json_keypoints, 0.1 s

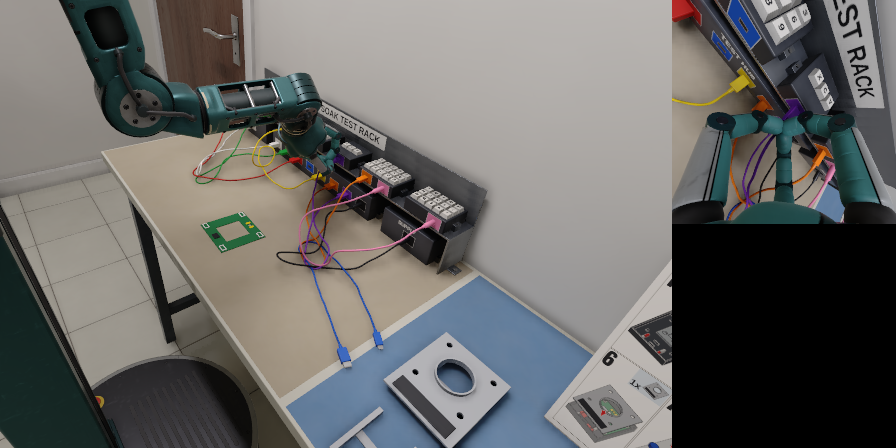R 526 12 107, 69 -3 -73, 32 -88 34, 0, tips 0 -9 137, 5 3 136, -9 5 137. Base. Camera -30 -603 554, 56 57 -60, 76 -64 9
{"arm": {"points": [443.1, 15.8, 194.1, 522.4, 20.5, 103.6, 528.9, 2.7, 110.5], "thumb": [0.0, -9.3, 136.8], "index": [5.0, 2.9, 135.5], "middle": [-8.6, 5.0, 137.1]}, "base": [0.0, 0.0, 0.000]}

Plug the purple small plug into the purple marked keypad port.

{"arm": {"points": [440.3, 16.3, 193.6, 519.5, 21.0, 102.9, 525.9, 3.3, 109.8], "thumb": [0.0, -7.8, 133.3], "index": [4.0, 2.4, 132.5], "middle": [-5.1, 3.0, 132.1]}, "base": [0.1, 0.0, 0.000]}
